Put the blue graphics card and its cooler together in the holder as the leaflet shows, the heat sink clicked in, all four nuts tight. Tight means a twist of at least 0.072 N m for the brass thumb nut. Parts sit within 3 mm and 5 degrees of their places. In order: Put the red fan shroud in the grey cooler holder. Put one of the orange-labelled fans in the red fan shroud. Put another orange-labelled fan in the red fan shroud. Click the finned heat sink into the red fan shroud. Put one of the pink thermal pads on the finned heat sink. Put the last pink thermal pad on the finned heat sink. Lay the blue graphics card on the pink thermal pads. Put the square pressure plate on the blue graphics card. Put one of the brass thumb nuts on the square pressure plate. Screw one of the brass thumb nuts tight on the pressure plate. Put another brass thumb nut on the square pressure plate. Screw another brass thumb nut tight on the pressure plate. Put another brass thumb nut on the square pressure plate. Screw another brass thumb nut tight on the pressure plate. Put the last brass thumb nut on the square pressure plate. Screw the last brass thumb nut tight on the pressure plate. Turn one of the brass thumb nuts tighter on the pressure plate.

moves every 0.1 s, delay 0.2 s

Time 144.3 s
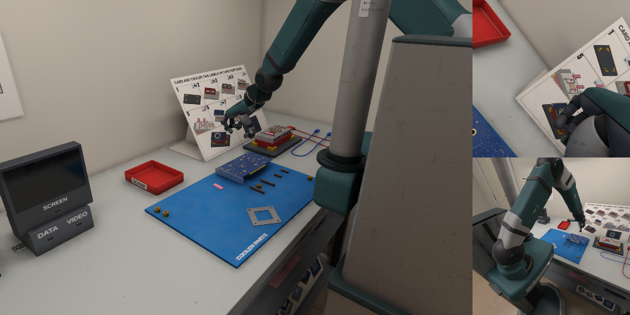C526 R503594483510598515420499560029t516517607i516577607m506544574e560476416

B429500501
B433500501
B437500501
B442500501
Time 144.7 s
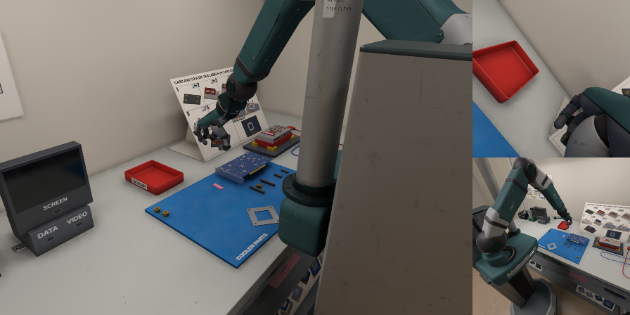C526 R484594458510598515420499560029t516517607i516577607m506544574e541476391

B448500501
B455500500
B462500500
B471500500
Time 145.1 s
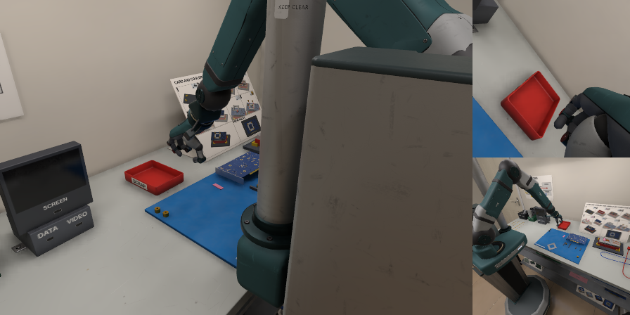C526 R469594438510598515420499560029t516517607i516577607m506544574e527476372

B479500501
B488500500
hold
hold
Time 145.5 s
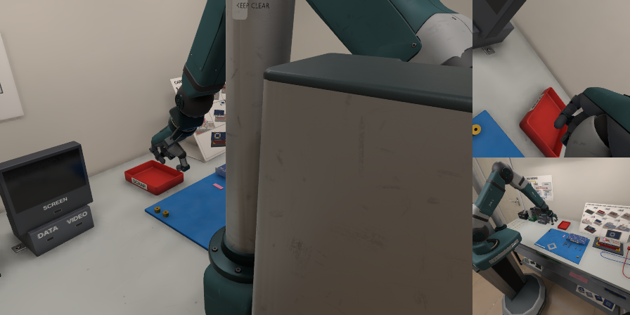C526 R461594428510598515420499560029t516517607i516577607m506544574e519476361

hold
hold
hold
R512501507501502500500
